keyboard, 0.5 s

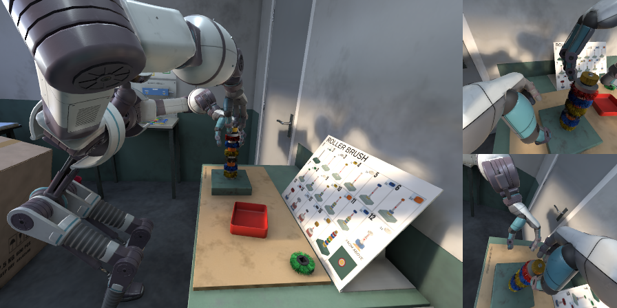R 19 175 811, -1 100 0, 45 0 89, 47, tips 21 24 153, 30 93 155, 5 90 154. L 6 271 924, 5 84 -54, -100 0 -9, 72, tips 21 -12 153, 30 -104 155, 6 -104 154. Base. Camera 1262, 2 33 94, 100 -5 0

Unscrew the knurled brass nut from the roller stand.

R> d32 r1 w18 e5 z33 thumb 0 -12 1 index 0 12 1 middle 0 13 1
